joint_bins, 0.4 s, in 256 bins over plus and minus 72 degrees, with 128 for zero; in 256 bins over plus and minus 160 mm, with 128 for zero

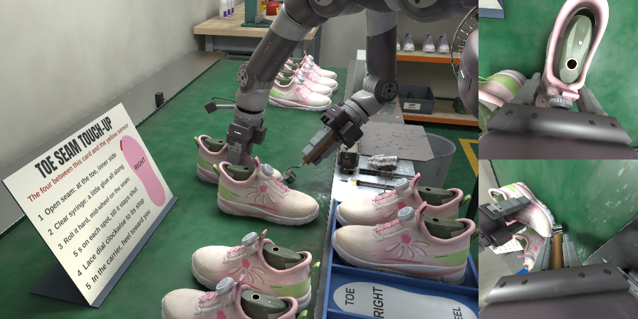R joints 3 45 72 71 -42 -54 -95, 416 -87 62, 54 51 -67, -51 -43 -74, 22. L joints -23 94 -12 59 -11 29 -145, 576 -10 38, 19 2 -98, 5 -100 -1, 68. Torso joints 852. Base. Camera 198 794 512, 37 -81 -46, -91 -42 0

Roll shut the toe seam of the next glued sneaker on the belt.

112 126 136 130 159 118 132 33 128 128 128 128 128 128 128 157 128 128 128 128
